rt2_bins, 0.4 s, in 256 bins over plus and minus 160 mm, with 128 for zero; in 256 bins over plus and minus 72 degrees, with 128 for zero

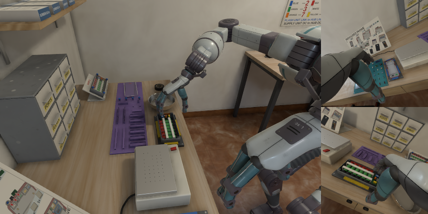R 621 -365 73, 4 21 -98, 98 -18 0, 92, tips 21 2 153, 33 116 154, 9 114 155. L 665 189 271, 0 0 -100, -100 0 0, 119, tips 22 14 152, 30 -130 154, 6 -130 154. Base. Camera 925 360 621, -26 -79 -56, -95 31 0

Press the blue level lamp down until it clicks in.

0 127 129 128 129 128 128 67 128 128 128 128 127 128 128 127 128 128 128 128 128 128 128 0 128 128 128 128 128 128 128 128 128 128 128 128
